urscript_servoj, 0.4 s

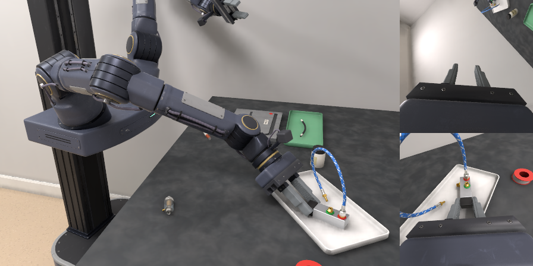R joints 17 74 34 61 52 -37 89, 798 -224 21, 81 -18 -56, -22 -98 0, 28. L joints -31 -17 -50 126 84 47 -78, 435 235 373, 80 -60 1, 38 50 -78, 40. Torso joints 475. Camera 892 -901 504, -43 80 -43, 88 47 -2
servoj([0.2950, 1.2890, 0.5885, 1.0562, 0.9047, -0.6441, 1.5499]) # right
rq_move(191) # right
servoj([-0.5394, -0.2892, -0.8694, 2.1994, 1.4583, 0.8143, -1.3643]) # left
rq_move(162) # left
set_torso([0.475])

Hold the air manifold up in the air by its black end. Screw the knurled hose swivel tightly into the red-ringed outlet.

servoj([0.2955, 1.2892, 0.5883, 1.0578, 0.9016, -0.6447, 1.5532]) # right
rq_move(255) # right
